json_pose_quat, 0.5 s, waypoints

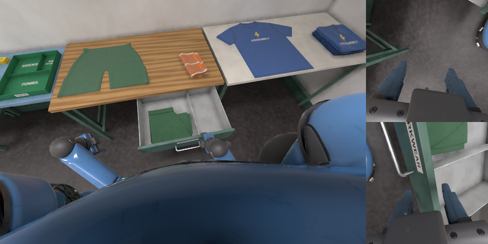R 300 -183 162, 50 0 -87, 87 0 50, 52. L 367 382 223, 33 0 -95, -90 -31 -31, 70. Base. Camera 90 -12 894, 42 -9 -90, -20 -98 0
{"right": {"position": [0.300, -0.183, 0.162], "rotation": [0.182, 0.684, 0.682, 0.183], "gripper": 0.052}, "left": {"position": [0.367, 0.382, 0.223], "rotation": [0.097, -0.798, 0.580, -0.134], "gripper": 0.070}, "base": [0.000, 0.000, 0.000]}

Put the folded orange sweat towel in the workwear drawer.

{"right": {"position": [0.358, -0.222, 0.183], "rotation": [0.182, 0.684, 0.683, 0.181], "gripper": 0.061}}
